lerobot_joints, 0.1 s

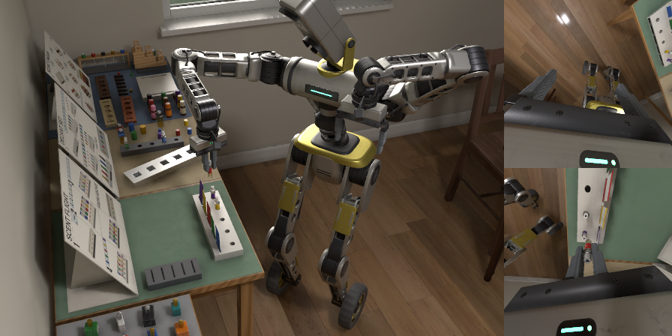R joints 101 57 -102 112 -85 86 -13, 407 -237 970, -1 0 -100, 93 -37 -1, 15. L joints -16 137 44 111 138 -90 45, 337 221 1191, 0 0 -100, 0 -100 0, 110. Torso joints 418. Base. Camera 1532 627 2015, -68 -43 -60, -53 85 0
{"right_j1.pos": 100.8, "right_j2.pos": 56.7, "right_j3.pos": -101.9, "right_j4.pos": 112.5, "right_j5.pos": -85.3, "right_j6.pos": 85.5, "right_j7.pos": -13.1, "right_grip.pos": 14, "left_j1.pos": -15.8, "left_j2.pos": 136.6, "left_j3.pos": 43.7, "left_j4.pos": 110.6, "left_j5.pos": 138.2, "left_j6.pos": -89.9, "left_j7.pos": 45.4, "left_grip.pos": 100, "t1.pos": 417.8, "forward.pos": 0.0, "left.pos": 0.0, "turn_left.pos": 0.0}

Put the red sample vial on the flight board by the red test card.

{"right_j1.pos": 98.7, "right_j2.pos": 46.6, "right_j3.pos": -100.6, "right_j4.pos": 105.1, "right_j5.pos": -85.4, "right_j6.pos": 84.2, "right_j7.pos": -16.8, "right_grip.pos": 0, "left_j1.pos": -15.8, "left_j2.pos": 136.6, "left_j3.pos": 43.7, "left_j4.pos": 110.5, "left_j5.pos": 138.2, "left_j6.pos": -89.9, "left_j7.pos": 45.4, "left_grip.pos": 100, "t1.pos": 417.8, "forward.pos": 0.0, "left.pos": 0.0, "turn_left.pos": 0.0}
